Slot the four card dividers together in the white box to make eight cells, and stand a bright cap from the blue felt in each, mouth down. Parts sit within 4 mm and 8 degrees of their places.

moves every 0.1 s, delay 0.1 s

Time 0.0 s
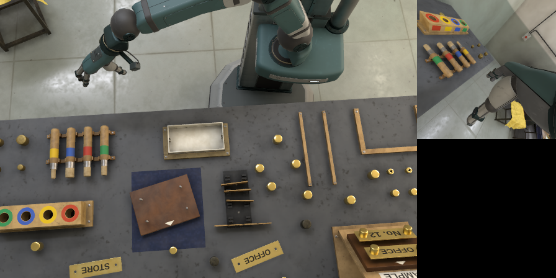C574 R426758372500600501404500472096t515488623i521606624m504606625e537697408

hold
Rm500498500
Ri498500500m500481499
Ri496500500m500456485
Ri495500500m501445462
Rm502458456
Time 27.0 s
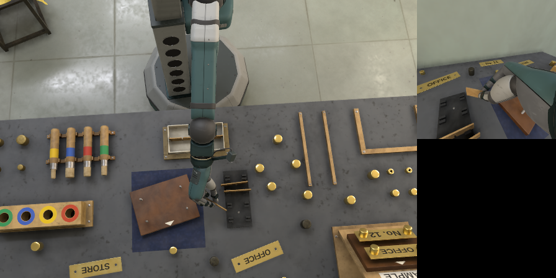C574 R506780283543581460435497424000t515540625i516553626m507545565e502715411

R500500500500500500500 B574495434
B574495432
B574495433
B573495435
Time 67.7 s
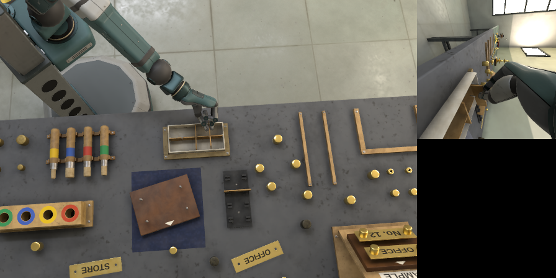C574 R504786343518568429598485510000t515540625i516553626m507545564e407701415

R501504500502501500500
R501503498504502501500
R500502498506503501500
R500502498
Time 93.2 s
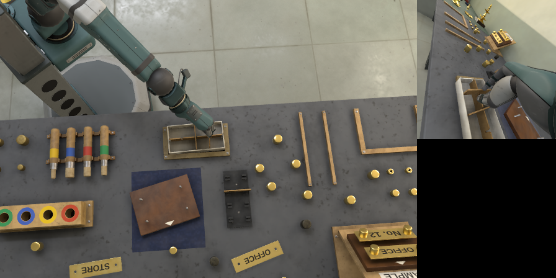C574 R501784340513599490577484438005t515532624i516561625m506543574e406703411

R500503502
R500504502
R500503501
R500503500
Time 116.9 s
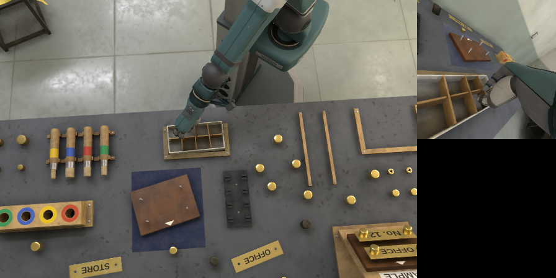C574 R486790338489599489431484429005t515532624i515561625m506543574e559691419

R499476500i500502500
R500469501i500499499
R501474500
R500483500i500499500
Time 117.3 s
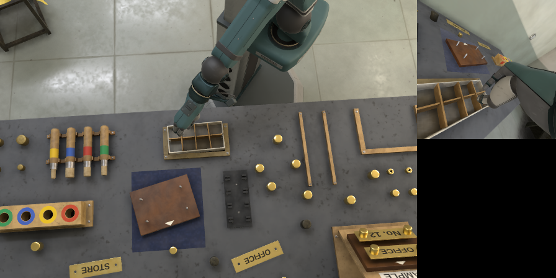C574 R485780339489599489431484429006t515532624i515562625m506543574e562690422

R500491500
hold
hold
hold
B498500502
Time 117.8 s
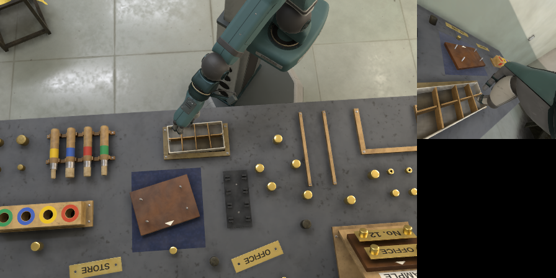C574 R486776339489599489431484429006t515532624i515562626m506543574e564690424

B493500509
R499500500 B485500520
B477499531
R500500500 B469499541
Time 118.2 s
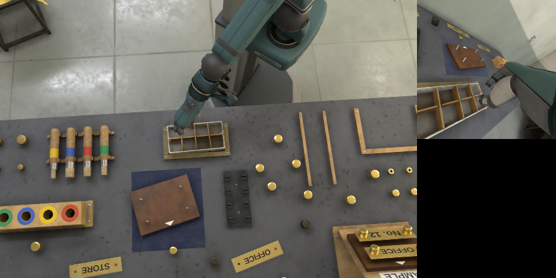C574 R486776338489599489433484427006t515532624i515562626m506543574e561690426

B463498549
B456498557
B451497564
R500500500 B447497570
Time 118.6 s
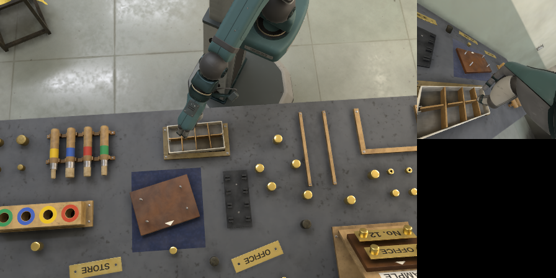C574 R489776336491599487444484418006t515532624i515562626m506543574e551690434

B444496575
B441496577
R500500499 B439496579
B439496579
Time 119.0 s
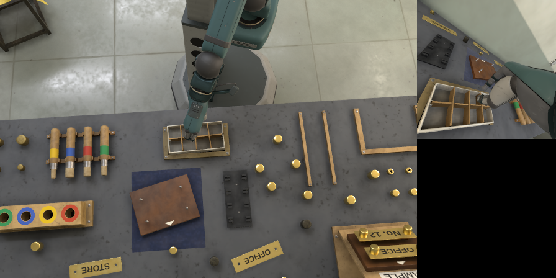C574 R494776334494599485464484408006t515532624i515562626m506543574e532690443

B439495581
B442495578
B444496573
B448496566
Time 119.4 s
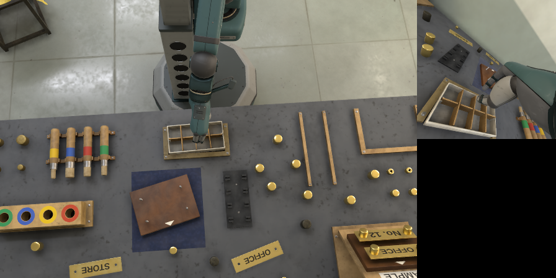C574 R499776333498599485487484402006t515532624i515562626m506543574e510690448

B453497561
R500500500 B459497553
B466498544
B473498535
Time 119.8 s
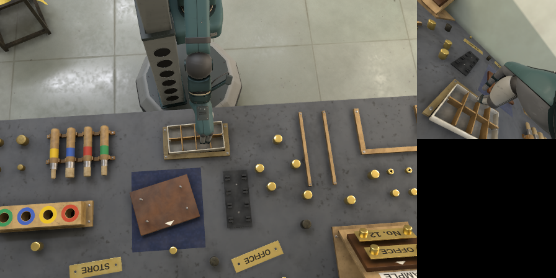C574 R503776332501599484506484401006t515532624i515562626m506543574e492690448

B480499525
R500500500 B488499515
hold
R500500500
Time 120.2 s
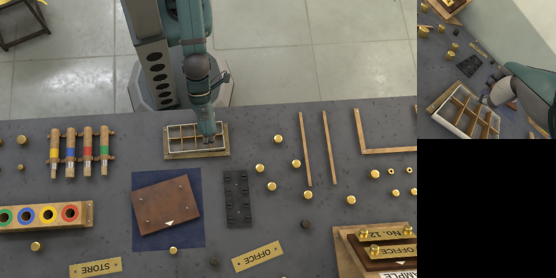C574 R503776332502599485513484402006t515532624i515562626m506543574e484690447

hold
hold
hold
hold
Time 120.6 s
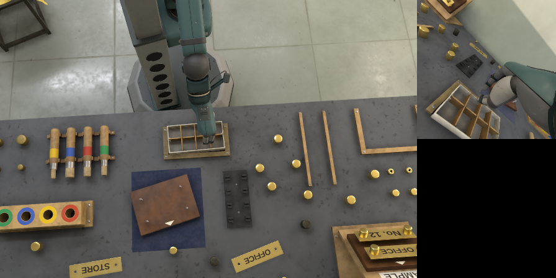C574 R504776332502599485513484402006t515532624i515562626m506543574e484690447

hold
hold
R509500496500500498500t500494500i500506500 B500500500
R520499491500501495500
